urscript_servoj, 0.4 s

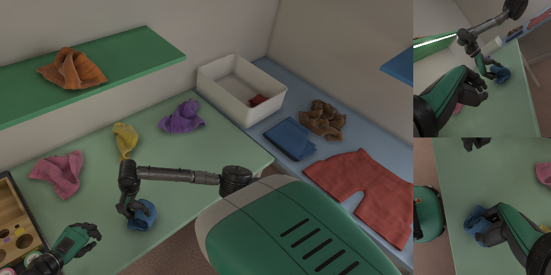R joints 73 5 -65 68 58 -99 8, 500 16 45, -42 -44 -79, 54 58 -61, 22, tips 15 28 125, 21 65 125, 4 65 125, -13 65 122, -28 67 109. L joints 17 42 -1 106 -79 68 122, 486 190 104, 18 -48 -86, -33 79 -51, 5, tips 15 -37 124, 21 -57 125, 4 -57 126, -13 -57 122, -28 -60 109. Torso joints 213. Base. Camera 9 265 1015, 48 -50 -72, -65 -75 9
servoj([1.2803, 0.0866, -1.1419, 1.1809, 1.0051, -1.7301, 0.1379]) # right
rq_move(195) # right
set_thumb([0.015, 0.028, 0.125]) # right
set_index([0.021, 0.065, 0.125]) # right
set_middle([0.004, 0.065, 0.125]) # right
set_ring([-0.013, 0.065, 0.122]) # right
set_little([-0.028, 0.067, 0.109]) # right
servoj([0.2899, 0.7327, -0.0167, 1.8427, -1.3837, 1.1928, 2.1331]) # left
rq_move(242) # left
set_thumb([0.015, -0.037, 0.124]) # left
set_index([0.021, -0.057, 0.125]) # left
set_middle([0.004, -0.057, 0.126]) # left
set_ring([-0.013, -0.057, 0.122]) # left
set_little([-0.028, -0.060, 0.109]) # left
set_torso([0.213])
set_base([0.000, 0.000, 0.0000])

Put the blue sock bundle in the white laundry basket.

servoj([1.2050, 0.2202, -1.1143, 1.4134, 0.9708, -1.5574, 0.1801]) # right
rq_move(176) # right
set_thumb([0.015, 0.023, 0.125]) # right
set_index([0.021, 0.071, 0.125]) # right
set_middle([0.004, 0.071, 0.125]) # right
set_ring([-0.013, 0.071, 0.122]) # right
set_little([-0.027, 0.073, 0.109]) # right
servoj([0.2889, 0.7307, -0.0192, 1.8373, -1.3844, 1.1925, 2.1282]) # left
rq_move(243) # left
set_thumb([0.015, -0.038, 0.124]) # left
set_torso([0.214])
set_base([0.000, 0.000, 0.0001])
